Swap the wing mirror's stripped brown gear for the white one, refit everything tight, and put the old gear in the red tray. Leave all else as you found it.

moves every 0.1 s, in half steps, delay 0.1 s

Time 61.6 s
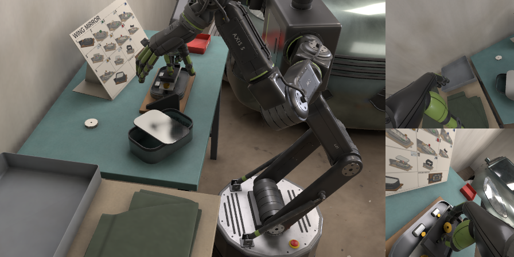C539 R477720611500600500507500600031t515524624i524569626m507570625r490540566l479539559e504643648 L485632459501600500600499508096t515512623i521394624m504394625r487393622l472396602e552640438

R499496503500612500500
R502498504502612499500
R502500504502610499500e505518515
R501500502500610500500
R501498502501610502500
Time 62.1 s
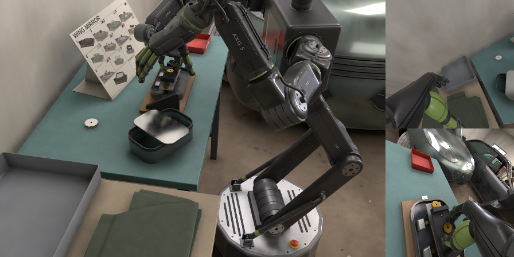C539 R477720611501600500590500543031t515524624i524569626m507570625r490540566l478539560e503647647 L485632460501600500600499508096t515512623i521394624m504394625r487393622l472396602e552640438

R503500503500610500500
R503498503500610500500
R504498505500610500500t500504500i500494499m500495500
R503498503501610502500
R503500503501612502500t500504500i500494500m500495500
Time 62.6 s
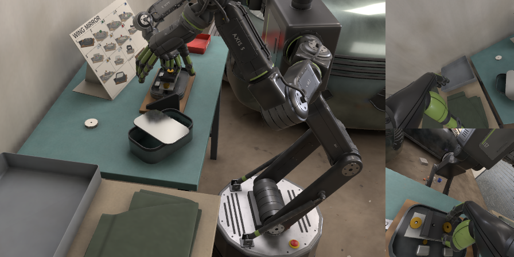C539 R477720611501600500583499444029t515524624i524568626m507569625r490540566l478539560e511650663 L485632460501600500600499508096t515512623i521394624m504394625r487393622l472396602e553640438

R503500503501612502500t500504500i500496500m500495500
R503498501501600502500i500501500m499500500
R502496499499560503500t500503501
Rt501505499i499495499m500497499
R502498499498502501500t501513496i499491498m500492497r500500498l500500498
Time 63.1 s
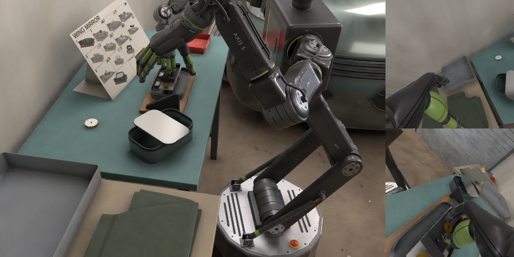C539 R477720611501600500509500400021t515529625i524565625m506565626r490540566l478539560e526648679 L486631460501600500600499508096t515512623i521394624m504394625r487393622l472396602e552640438

Rt502521492i498487497m500488496r500500497l501500497
Rt502522492
R503498501501488502500t502523492i498488496r500500497l501501497
R503498501501448502500r500500497
R501498502500410500500m499490496l500500498
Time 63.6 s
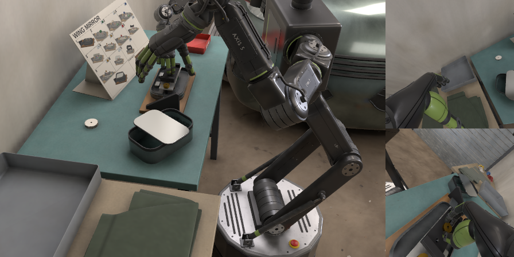C539 R477720611500600499511499401017t515530624i524562626m506562625r490540563l479540556e526648679 L485632460501600500600499508096t515512623i521394624m504394625r487393622l472396602e552640438

R500498500500392500500r500500497l500500498
R500498500498388501500e433504418
R501498502498388501500t503522493i498487496m500490496r500501497l500501498
R501498502500388500500
R501498502501388502500
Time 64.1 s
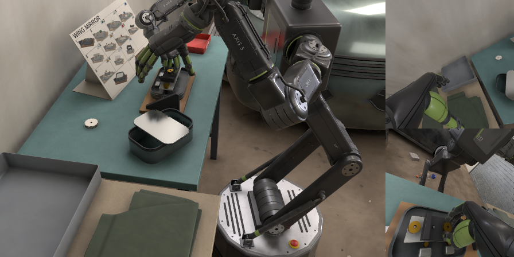C539 R477720611500600499587499451017t515530624i524563626m505562625r490540559l479540553e511651662 L485632460501600500600499508096t515512623i521394624m504394625r487393622l472396602e552640438

R501498502501388502500t501519494i498488496m500492497r500501499l500501498
R501498502500390500500t501517494m500493497e479484448
R502498504500390500500t500515495i498490496m500494497r500501499
R502498504500390500500t501516495i498489497m500493497r499501499
R501498502498388501500t501519494i498489497m500492497
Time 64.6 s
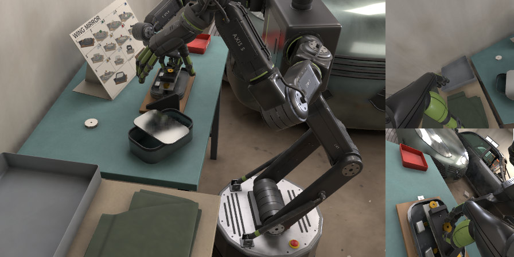C539 R477720610500600499586500551017t515530624i524562625m506562625r490541557l478542551e503648647 L485632459501600500600499508096t515512623i521394624m504394625r487393622l472396602e552640438

R503498501498388501500t502521493i498488496m500491496r500501499e501472497
R501498502498390501500t502522493i498487496
R501498502498390501500t502522492
R501498502498390501500
R501498502498390501500e524470540
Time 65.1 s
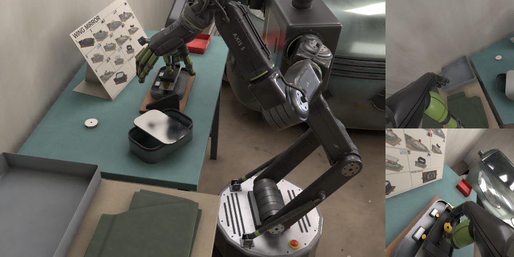C539 R477720610500600499499501600017t515530624i523562626m506561625r490543556l478542551e504641648 L485632460501600500600499508096t515512623i521394624m504394625r487393622l472396602e553639438

R501498502500390500500
R503498501498390501500e543496573
R503500501497390499500e557518595
R503500503497388499500e572528599
R503498503498390501500t501515496i499491497m500494498
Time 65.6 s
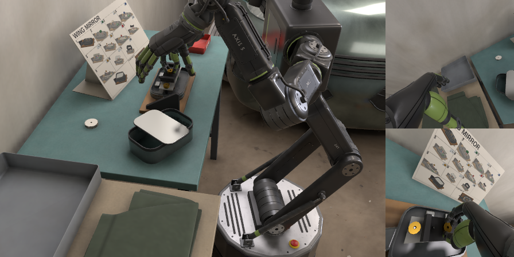C539 R477720611501600500414501550017t515530624i523562626m506561625r490543556l478542551e515638666 L485632460501600500600499508096t515512623i521394624m504394625r487393622l472396602e552640438

R503500501498396501500t500505499i500497499m500498499
R503500501498402501500t500499500i500501500m500501500
R503500501498434501500t500497500i500504500m500504500
R503500501498474501500t500495500i499506500m500505500r500500501
Rt500494500i500506499m500507500r500497503l500499501
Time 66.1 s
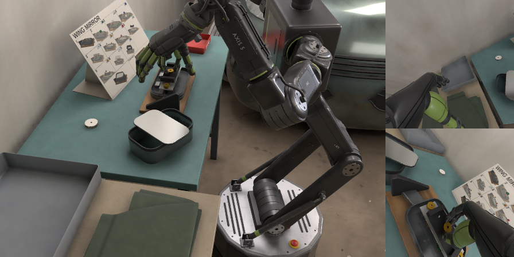C539 R477720611500600500406500465021t515528624i524565626m506563625r490543556l478542551e532641683 L485631460501600500600499508096t515512623i521394624m504394625r487393622l472396602e552640438

Rt500497500i500504500r500498506l501498505
R501498502499504498500i500501500m501502500r500499504l500498504
R501498502500538500500r500500506l501499506e483518490
R501498502502582499500i500499500r500501504e457538473
R500498500502606499500l501499504
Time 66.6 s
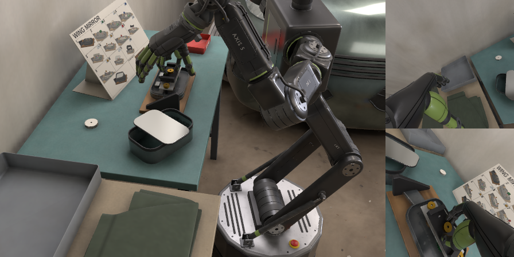C539 R477720611501600500404500474031t515524624i523570626m506570625r490540562l478540555e531642682 L485632460501600500600499508096t515512623i521394624m504394625r487393622l472396602e552640438

R500498500503612501500r500500502l500500502
R500496500503614501500e421506415
R502496499503614501500e428500405
R502496499504614500500
R503498501504612498500e451498419
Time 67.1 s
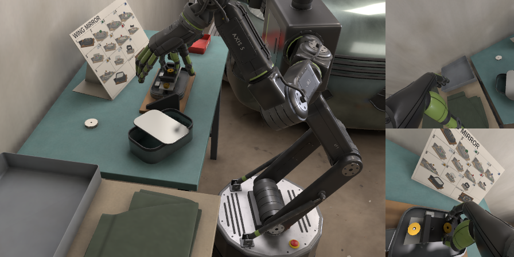C539 R477720611500600499427501568031t515524624i523569626m507569625r490541566l479539559e513646665 L485632460501600500600499508096t515512623i521394624m504394625r487393622l472396602e552640438

R503496501502612499500e462472423
R501496502503612501500e471470430
R501498502504612498500e480488445
R501496502502612499500
R501498502500612500500
